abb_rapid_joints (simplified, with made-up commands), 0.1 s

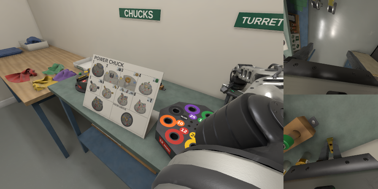R joints 115 107 -134 33 -81 68 -145, 49 -805 895, -3 -11 -99, 96 -28 0, 14. L joints 154 38 -118 95 138 -102 50, 357 188 1307, 0 0 -100, 0 100 0, 110. Torso joints 470. Base. Head -53 36. Camera 93 -70 1359, 49 -65 -58, -79 -61 0
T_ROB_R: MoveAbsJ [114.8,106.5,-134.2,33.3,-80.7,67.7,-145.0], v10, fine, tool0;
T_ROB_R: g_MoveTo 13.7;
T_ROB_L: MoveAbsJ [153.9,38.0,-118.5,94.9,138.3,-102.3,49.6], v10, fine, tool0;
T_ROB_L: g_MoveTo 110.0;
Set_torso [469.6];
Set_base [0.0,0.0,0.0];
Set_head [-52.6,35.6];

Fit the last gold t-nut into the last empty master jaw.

T_ROB_R: MoveAbsJ [105.0,107.7,-122.5,40.0,-83.4,69.9,-139.1], v500, fine, tool0;
T_ROB_R: g_MoveTo 0.0;
Set_head [-52.6,35.5];
